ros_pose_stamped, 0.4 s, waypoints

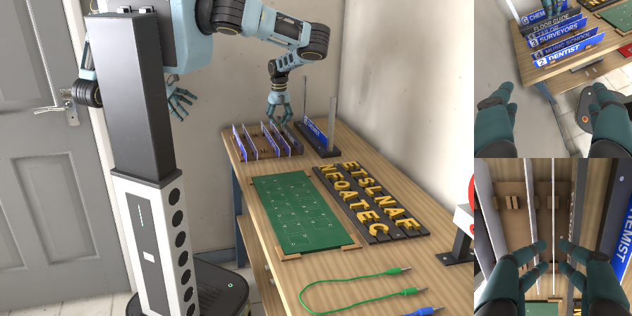R 450 -205 101, 0 0 -100, 65 -76 0, 16, tips 19 -16 131, 19 16 131, -19 16 131, -19 -16 131. L 311 144 158, 35 -63 -69, -93 -33 -17, 112, tips 19 66 131, 19 -66 131, -19 -66 131, -19 66 131. Base. Camera -860 -815 675, 76 47 -45, 51 -86 -5
right_pose: {position: {x: 0.4500, y: -0.2045, z: 0.1007}, orientation: {x: -0.937, y: -0.349, z: 0.001, w: 0.001}}
right_gripper: {position: 0.0160}
right_thumb: {thumb_x: 0.0186, thumb_y: -0.0162, thumb_z: 0.1306}
right_index: {index_x: 0.0186, index_y: 0.0159, index_z: 0.1309}
right_middle: {middle_x: -0.0186, middle_y: 0.0160, middle_z: 0.1308}
right_ring: {ring_x: -0.0186, ring_y: -0.0157, ring_z: 0.1308}
left_pose: {position: {x: 0.3108, y: 0.1442, z: 0.1577}, orientation: {x: 0.731, y: -0.558, z: 0.360, w: 0.158}}
left_gripper: {position: 0.1117}
left_thumb: {thumb_x: 0.0186, thumb_y: 0.0661, thumb_z: 0.1310}
left_index: {index_x: 0.0186, index_y: -0.0661, index_z: 0.1310}
left_middle: {middle_x: -0.0186, middle_y: -0.0661, middle_z: 0.1310}
left_ring: {ring_x: -0.0186, ring_y: 0.0661, ring_z: 0.1310}
base: {forward: 0.0000, left: 0.0000, turn_left: 0.000}

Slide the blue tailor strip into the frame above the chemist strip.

right_pose: {position: {x: 0.4505, y: -0.2031, z: 0.0644}, orientation: {x: -0.937, y: -0.349, z: 0.001, w: 0.001}}
right_gripper: {position: 0.0063}
right_thumb: {thumb_x: 0.0186, thumb_y: -0.0116, thumb_z: 0.1294}
right_index: {index_x: 0.0186, index_y: 0.0081, index_z: 0.1286}
right_middle: {middle_x: -0.0186, middle_y: 0.0091, middle_z: 0.1285}
right_ring: {ring_x: -0.0186, ring_y: -0.0089, ring_z: 0.1285}
left_pose: {position: {x: 0.3108, y: 0.1443, z: 0.1577}, orientation: {x: 0.732, y: -0.553, z: 0.365, w: 0.159}}
base: {forward: 0.0000, left: 0.0001, turn_left: 0.000}
